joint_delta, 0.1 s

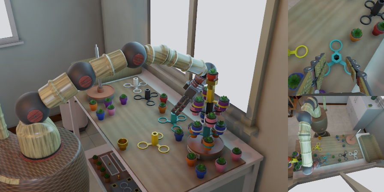R joints 27 65 2 50 21 85 -140, 718 -237 112, -15 48 -86, 95 30 0, 53. Torso joints 237. Base. Camera -475 -963 992, 68 54 -50, 62 -79 -2

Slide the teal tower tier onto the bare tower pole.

R496505510505501481494499
